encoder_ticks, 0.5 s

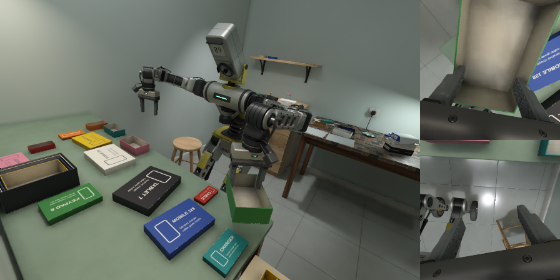R joints 110 71 -97 117 102 -98 27, 368 -301 163, 0 1 -100, 34 -94 -1, 78. L joints 101 54 -90 59 91 -102 51, 521 444 177, 0 0 -100, 71 -70 0, 71. Torso joints 337. Base. Camera 978 665 526, -70 -58 -41, -67 74 11
3300,2855,948,3384,3207,935,2359,78,3201,2658,1027,2717,3081,892,2623,71,337,0,0,2048

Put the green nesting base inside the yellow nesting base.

3301,2854,948,3384,3207,935,2360,78,3201,2660,1027,2719,3081,892,2624,75,337,0,0,1846
